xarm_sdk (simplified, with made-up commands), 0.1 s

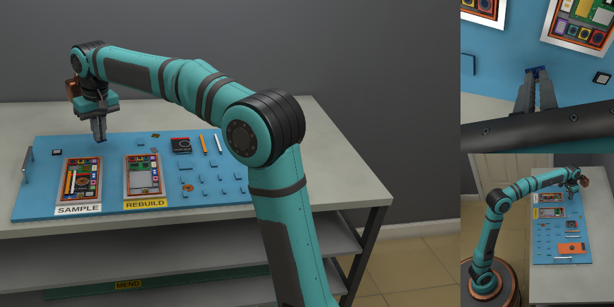R 676 495 58, 0 0 -100, -53 85 0, 8. Camera -384 334 710, 82 -17 -55, -15 -99 8
arm.set_servo_cartesian([676.1, 494.9, 58.4, 179.9, 0.3, -148.2])
arm.set_gripper_position(64)

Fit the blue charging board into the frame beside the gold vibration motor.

arm.set_servo_cartesian([643.2, 478.2, 60.6, 179.9, 0.3, -124.3])
arm.set_gripper_position(62)
